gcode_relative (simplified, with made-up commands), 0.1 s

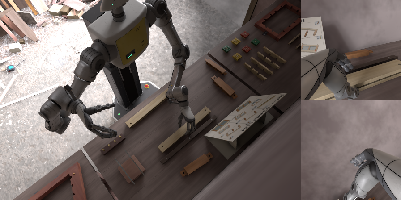R 435 -414 571, 66 73 -19, 73 -68 -4, 104, tips 9 -10 133, 25 112 135, 7 113 135, -11 113 131. L 577 -105 35, 19 -53 -83, -94 15 -31, 55, tips 13 -15 134, 25 -86 136, 7 -86 135, -11 -87 131. Base. Camera 825 -525 1388, -36 29 -89, 74 67 -8

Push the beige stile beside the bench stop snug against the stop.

T2 G91 G1 X4.6 Y-0.7 Z0.3 A0.0 B0.0 C0.0 S54.5
